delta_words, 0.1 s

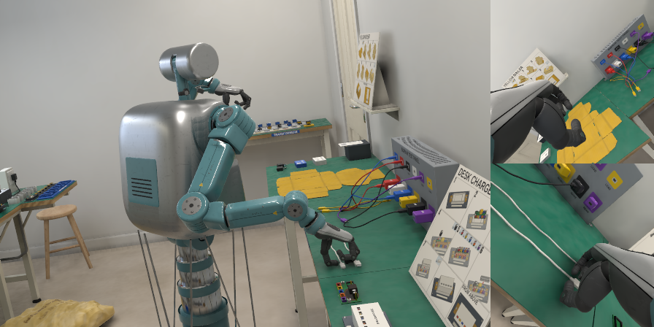R 177 629 1503, 1 100 -3, 100 0 3, 7, tips 18 31 107, 18 62 107, 6 44 74. L -52 252 2270, 26 97 -1, -96 26 3, 13, tips 17 -28 107, 17 -67 108, 6 -44 74. Base. Camera 1424, -3 20 98, 99 15 0

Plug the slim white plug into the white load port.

R left 1 down 3 tipaway 0 open 1t500500500i500501501m500500500 L right 0i500500500m500500500 B500500500
